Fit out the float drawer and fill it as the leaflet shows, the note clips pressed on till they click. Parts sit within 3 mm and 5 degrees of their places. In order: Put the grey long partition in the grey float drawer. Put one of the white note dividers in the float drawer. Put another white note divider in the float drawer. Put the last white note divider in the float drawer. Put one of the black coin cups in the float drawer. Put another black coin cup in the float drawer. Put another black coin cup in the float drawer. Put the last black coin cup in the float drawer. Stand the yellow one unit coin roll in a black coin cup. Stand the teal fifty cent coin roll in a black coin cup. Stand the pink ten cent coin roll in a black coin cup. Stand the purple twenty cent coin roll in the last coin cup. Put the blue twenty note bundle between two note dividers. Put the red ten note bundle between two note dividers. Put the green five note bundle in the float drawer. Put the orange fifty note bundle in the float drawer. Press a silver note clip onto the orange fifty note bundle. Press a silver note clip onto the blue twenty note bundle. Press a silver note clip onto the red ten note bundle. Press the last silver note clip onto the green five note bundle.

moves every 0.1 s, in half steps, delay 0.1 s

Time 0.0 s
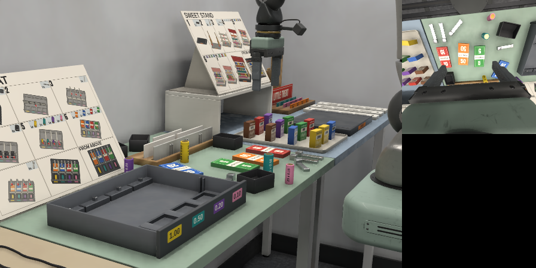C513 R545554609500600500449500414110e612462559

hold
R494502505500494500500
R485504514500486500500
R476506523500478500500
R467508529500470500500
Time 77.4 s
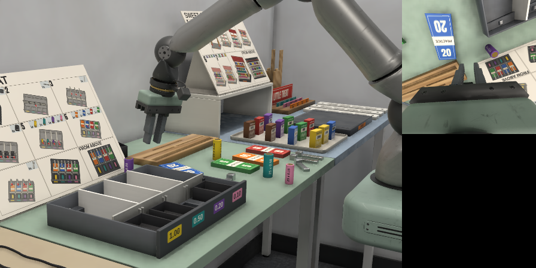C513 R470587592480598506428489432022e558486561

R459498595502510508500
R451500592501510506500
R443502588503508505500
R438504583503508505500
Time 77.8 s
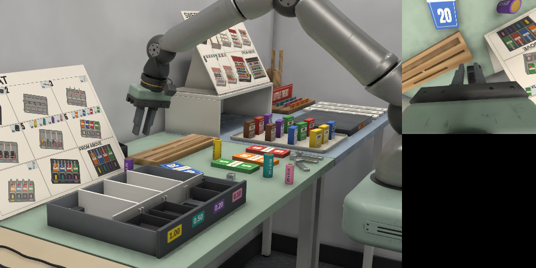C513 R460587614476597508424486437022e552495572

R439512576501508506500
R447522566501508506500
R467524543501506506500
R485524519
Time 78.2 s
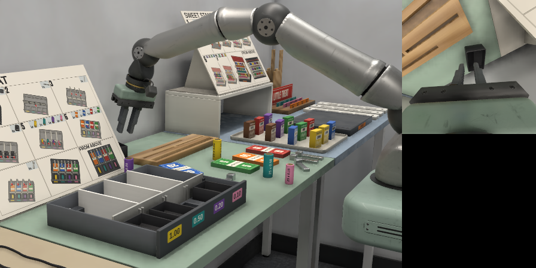C513 R448590629473596510421484442022e543511582

R494514505
R496504502501500502500
hold
hold
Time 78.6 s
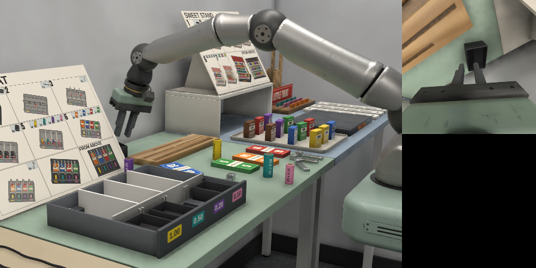C513 R447592631471595511420482442022e542515584

R499520498
R499540498
R499544498
R499534498
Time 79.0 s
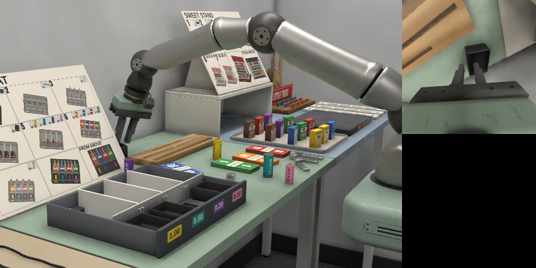C513 R447598631471595511420483442022e541517584

R499520498500502500500
R500510500
hold
hold
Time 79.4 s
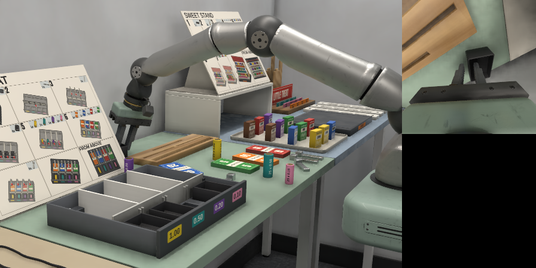C513 R447602630471595511420483443022e540519584

R500500500500500500478
hold
hold
hold
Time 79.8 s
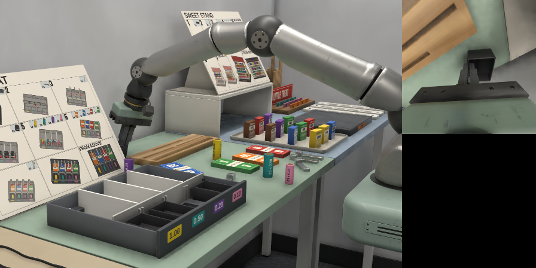C513 R447602630471595511420482443002e540519584

hold
hold
R500494500
R501480497500498500500
R504448494502496499500
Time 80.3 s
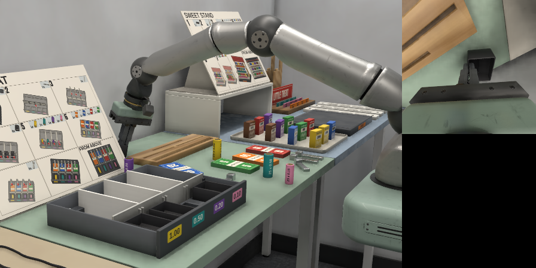C513 R447602630471595511420483443002e540519584

R511422490504494498500
R526412476503492496500
R543422459503492496500
R558444445503490496500
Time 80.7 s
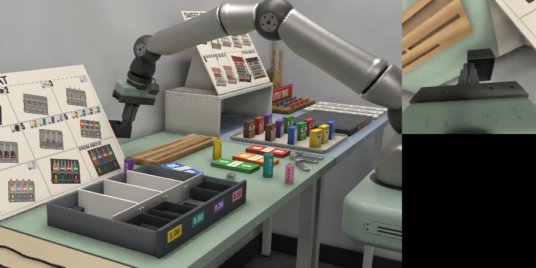C513 R451585626472595512423485438002e544509581

R568466434501490497500
R571486426501492497500
R568496420502492495500
R562500417502492495500
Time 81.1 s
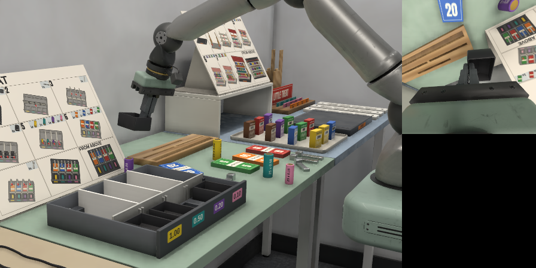C513 R466578611473595511427487433002e557490571

R557500412503492496500
R553500408503490496500
R549500408503490496500
R543500406502492495500
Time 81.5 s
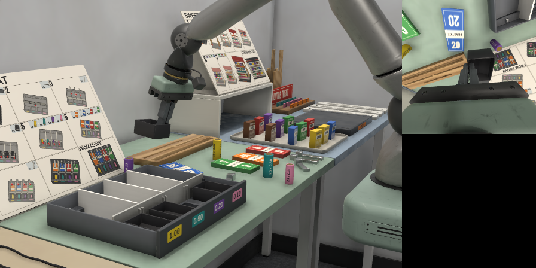C513 R478578591474596512432490427002e568479561

R540500403502492495500
R538500404503490496500
R537500402501490497500
R534500401501492497500
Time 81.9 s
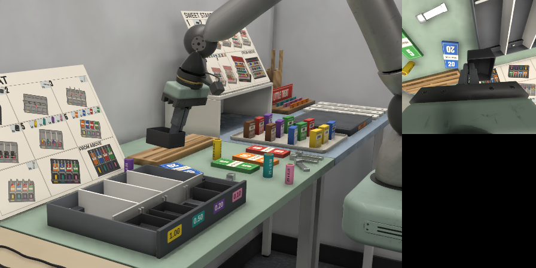C513 R488578570476596512437494423002e576473551

R534500399503492496500
R534502399503492496500
R533504402503492496500
R533510402503490496500
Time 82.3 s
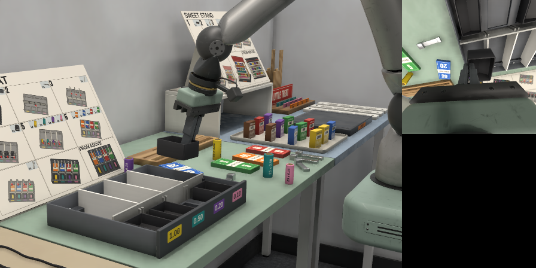C513 R495578547477597512442497419002e583471544

R533514402501490497500
R529524413501492497500e504504462
R525532428501492497500
R515532453501494497500
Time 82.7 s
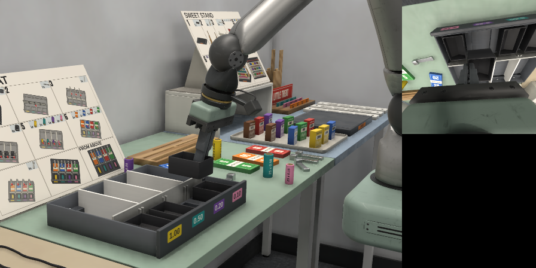C513 R502583527478597512448499415002e585471537

R506526479
R504516494
R502506499
R500500500
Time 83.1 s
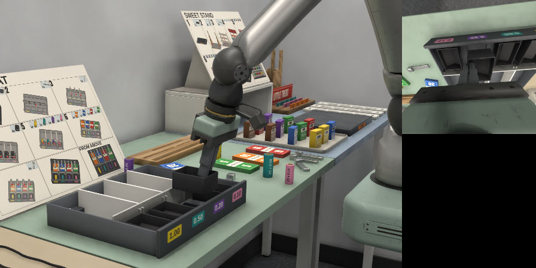C513 R504588522479597512449500414002e583472533

hold
R500502500
R500514500
R500528500
R500536500
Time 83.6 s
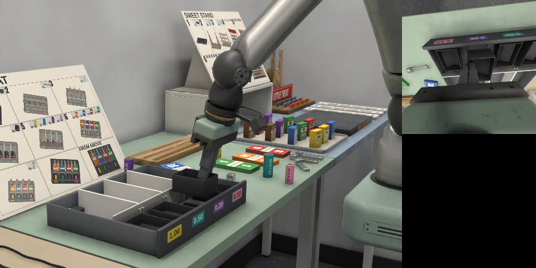C513 R504590522479597512449500414002e582473532

R500536500
R500532500
R500528500
R500520500
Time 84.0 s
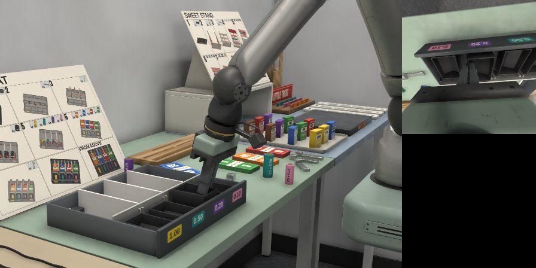C513 R504598522479597512449500414002e578475530

R500514500
R500512500
R500508500
R500504500
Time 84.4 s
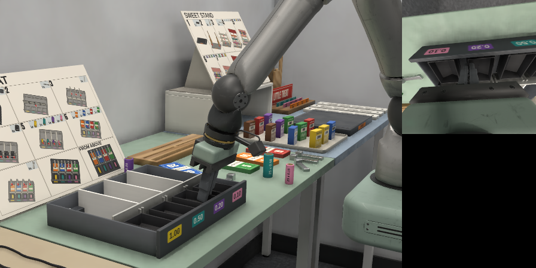C513 R504601522479597512449500414002e576477529

hold
hold
R500500500500498500515
R500502500500498500514
hold
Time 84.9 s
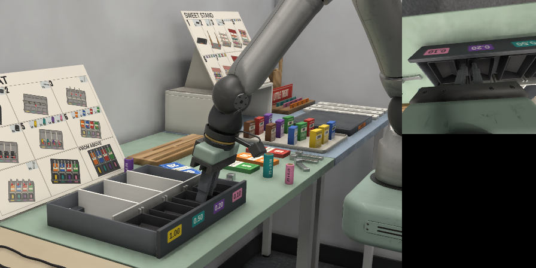C513 R504601522478597512450500413017e576477528

R500500500
hold
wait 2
R500476500
R502454504501500497500
